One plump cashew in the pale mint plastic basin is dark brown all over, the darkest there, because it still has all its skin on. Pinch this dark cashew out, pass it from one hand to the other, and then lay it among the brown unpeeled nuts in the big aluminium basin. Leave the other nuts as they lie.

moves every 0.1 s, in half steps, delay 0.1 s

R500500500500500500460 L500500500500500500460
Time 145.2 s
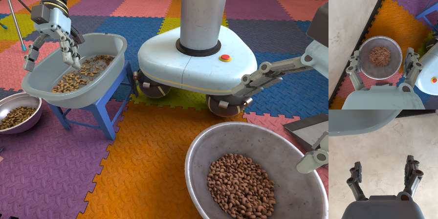C549 R424555342499555416598486490104e451505462 L531547289459591496470490595104e587510362

R500500500501516477460 L500500500489526499460
R500498500500538440460 L500498500470564497460
R500498500498554416460 L500498500460590498460
R500500500498558410460 L500500500458598496465
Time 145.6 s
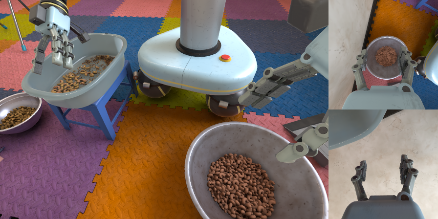C549 R424555342499555416587460473077e451505462 L531547289460591496499504600071e586510362

R500500502500560409460 L500500500456600497500
R500498500500560409500 L500498500456600497500
R502498500498560410500 L500498502456600497500
R500500500498558408500 L500500500456600497500
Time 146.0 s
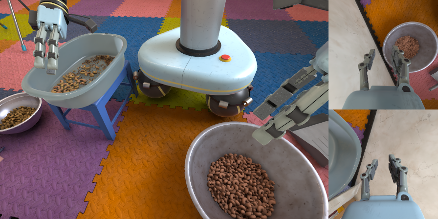C549 R424555342499555417526420447030e451505462 L531547288459591496565532569044e587510362

R500500502498558408500 L500500500456600497500
R500498500498560410500 L500498500458600496500
R500498500500560409500 L500498502457600494500
R500500500500558407500 L500500500456600497500
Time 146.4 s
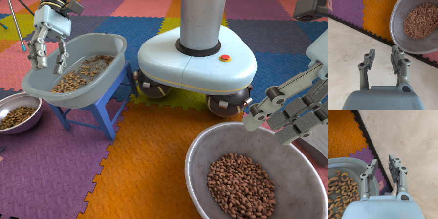C549 R424555342499555416449428453030e451505462 L531547289459591497591541496044e587509362

R503502520505546431500 L500500500456600497500
R509506551518526465500 L500500500456598497500
R513508577529512484500 L500498502456598497500
R516512589534508489500 L500498502456600497500
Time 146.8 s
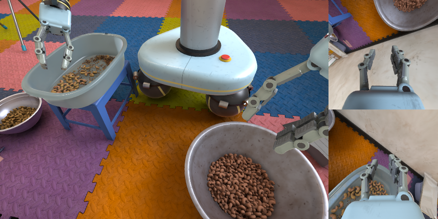C549 R425556349499562422414460469030e450503466 L531547289459591497562525426044e587509362

R517512595537510491500 L500498500456600497500
R518512597539510490500 L500500500456600497500
R516512597539510492500 L500500500455600495500
R516512597537510493500 L500500500455598495500
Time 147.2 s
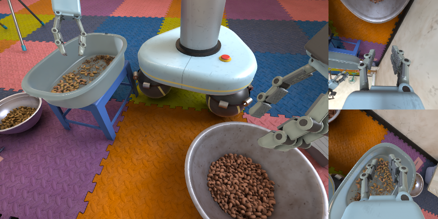C549 R429558369500581441409475466030e447496477 L531547289459591497495494400044e587509362

R516512599537510493500 L489496507469572499500
R518512598539510492500 L476494518489532505500
R518514598540510494500 L462494530504504509500
R516516597538512497500 L453492536509494512500
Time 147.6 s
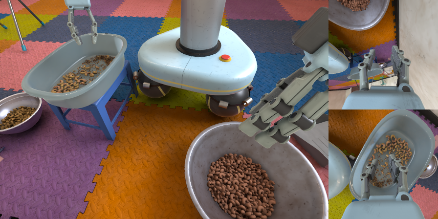C549 R432561390500594465406489469030e443488485 L528547291457590498456477413044e585510363

R515528593536512497500 L453492536509492512500
R515542587534510496500 L462494530508494508500
R513554567526506498500 L476496518505498505500
R508560539514502499500 L490498509
